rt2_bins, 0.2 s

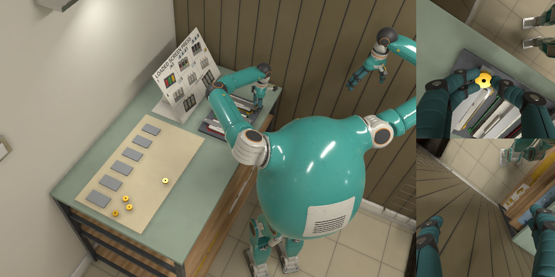R 267 -350 1153, 0 0 -100, 0 100 0, 126, tips 0 -75 146, 12 74 147, -12 74 147. L 503 16 860, 0 0 -100, -98 21 0, 14, tips 0 15 145, 12 -16 146, -12 -15 146. Base. Camera -711 571 2262, 60 -15 -79, -23 -97 0

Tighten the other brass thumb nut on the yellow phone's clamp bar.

0 128 128 128 128 128 128 0 128 128 128 128 128 128 128 128 128 129 128 128 128 128 49 254 128 128 128 128 128 128 128 128 128 128 128 128
